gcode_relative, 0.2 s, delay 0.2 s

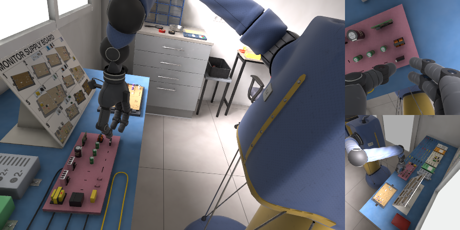R 609 17 78, 0 -1 -100, -27 -96 1, 23, tips 0 -23 177, 15 22 178, -15 22 178. Camera 427 577 531, 0 -84 -53, -98 -11 17

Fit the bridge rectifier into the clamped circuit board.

G91 G1 X-0.8 Y0.6 Z0.0 A-0.3 B0.1 C0.4 S22.1
